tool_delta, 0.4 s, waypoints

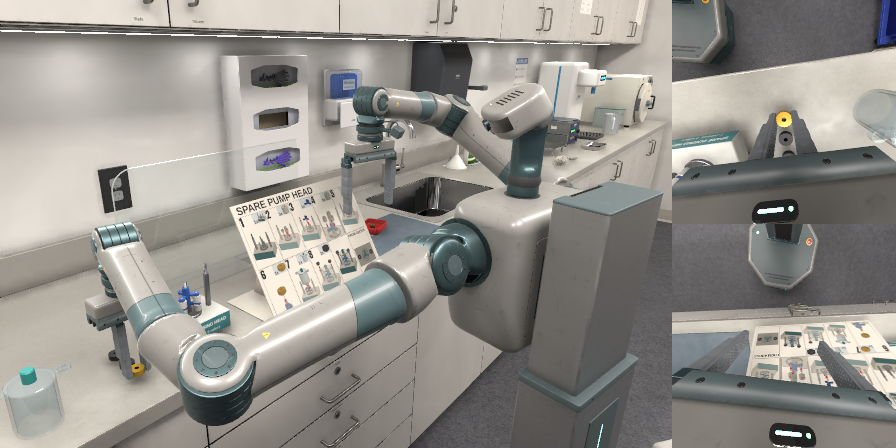R 85 380 1219, 0 100 0, -79 0 -61, 128. L -387 586 812, 0 100 0, -66 0 -75, 26. Base. Camera 615, 0 34 94, 100 0 0

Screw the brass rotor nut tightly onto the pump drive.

R500500500 L494487398500500485494 B500500500
